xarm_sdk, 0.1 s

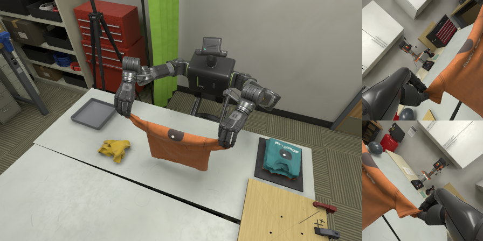R 758 -210 362, 37 1 -93, 87 34 35, 0, tips 15 42 125, 19 54 126, 5 47 126, -13 47 122, -27 49 110. L 756 218 366, 40 0 -92, -83 42 -36, 1, tips 16 -37 126, 20 -52 126, 4 -53 126, -12 -48 122, -27 -49 109. Base. Camera 1289 230 1026, -64 -23 -73, -36 93 2
right.set_servo_cartesian([757.8, -209.8, 362.3, 159.6, 6.9, 108.8])
right.set_gripper_position(0)
right.move_thumb(14.7, 41.6, 124.9)
right.move_index(18.6, 54.5, 126.3)
right.move_middle(4.6, 47.4, 125.7)
right.move_ring(-12.8, 46.7, 122.0)
right.move_little(-27.2, 49.2, 109.5)
left.set_servo_cartesian([756.3, 217.8, 365.8, -158.6, 9.5, -112.9])
left.set_gripper_position(7)
left.move_thumb(15.6, -36.7, 125.6)
left.move_index(20.1, -52.4, 126.2)
left.move_middle(4.4, -52.7, 126.4)
left.move_ring(-12.3, -47.6, 122.0)
left.move_little(-27.2, -49.3, 109.4)
base.move(0.0, 0.0, 0.0)

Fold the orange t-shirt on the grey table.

right.set_servo_cartesian([778.3, -209.2, 360.4, 157.6, 7.8, 108.6])
right.move_thumb(19.3, 75.0, 107.9)
right.move_index(19.7, 33.9, 117.2)
right.move_middle(5.5, 37.6, 119.8)
right.move_ring(-12.8, 47.5, 122.0)
right.move_little(-27.1, 49.2, 109.5)
left.set_servo_cartesian([777.1, 217.6, 363.9, -156.5, 10.2, -112.1])
left.set_gripper_position(0)
left.move_thumb(19.2, -72.8, 108.6)
left.move_index(19.3, -31.1, 117.3)
left.move_middle(4.7, -42.5, 121.3)
left.move_ring(-12.3, -48.2, 121.9)
left.move_little(-27.1, -49.2, 109.4)
base.move(0.0, -0.1, 0.0)
